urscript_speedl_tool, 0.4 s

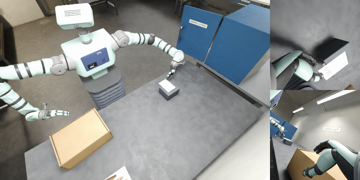R -518 775 418, 73 66 20, 69 -67 -28, 60, tips 13 3 105, 18 76 105, 4 76 105. L 210 844 758, -64 8 -76, -7 -100 -5, 27, tips 13 -20 104, 18 -59 105, 3 -60 105. Base. Camera 925, -6 79 61, 100 7 0

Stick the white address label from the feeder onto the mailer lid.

speedl(in_tool([0.000, 0.000, 0.000, 0.00, 0.00, 0.00]), a=5) # right
rq_move(62) # right
set_thumb([0.000, 0.000, 0.000]) # right
set_index([0.000, 0.000, 0.000]) # right
set_middle([0.000, 0.000, 0.000]) # right
speedl(in_tool([0.000, 0.000, 0.055, 0.00, 0.00, 0.00]), a=5) # left
rq_move(195) # left
set_thumb([0.000, -0.011, -0.001]) # left
set_index([0.000, 0.011, -0.002]) # left
set_middle([0.000, 0.009, -0.001]) # left
set_base([0.000, 0.000, 0.000])
